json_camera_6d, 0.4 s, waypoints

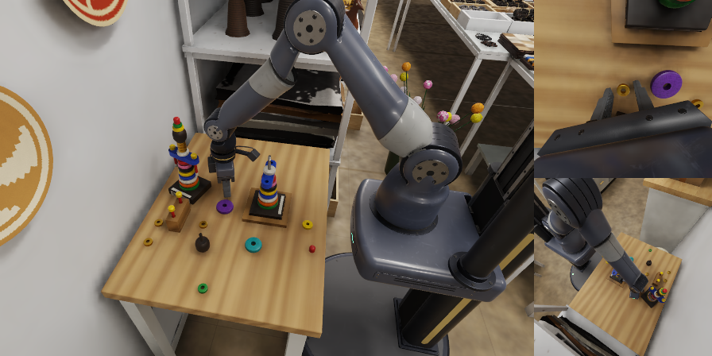R -121 29 937, -3 73 68, 16 67 -72, 38. Base. Camera 677, 2 -73 -68
{"arm": {"position": [-0.121, 0.029, 0.937], "rotation": [0.986, -0.091, 0.137, 0.162, 0.675, -0.720], "gripper": 0.038}, "base": [0.000, 0.000, 0.000]}

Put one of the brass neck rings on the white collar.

{"arm": {"position": [-0.122, 0.030, 0.938], "rotation": [0.986, -0.090, 0.138, 0.162, 0.675, -0.720], "gripper": 0.012}, "base": [0.000, 0.000, 0.000]}
